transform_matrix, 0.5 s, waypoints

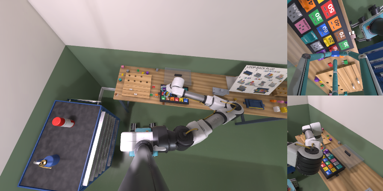R 452 -219 92, 17 17 -97, -46 89 7, 27, tips 0 -21 199, 19 12 200, -13 8 198. Base. Camera 36 -10 1081, 36 0 -93, -1 -100 0
matrix: -0.872 -0.459 0.168 0.452 -0.434 0.885 0.167 -0.219 -0.225 0.072 -0.972 0.092; gripper: 0.027; thumb: 0.000 -0.021 0.199; index: 0.019 0.012 0.200; middle: -0.013 0.008 0.198
base: 0.000 0.000 0.000

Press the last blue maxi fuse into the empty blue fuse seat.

matrix: -0.912 0.183 0.366 0.457 0.207 0.978 0.028 -0.278 -0.353 0.102 -0.930 0.111; gripper: 0.011; thumb: 0.000 -0.017 0.198; index: 0.016 0.006 0.198
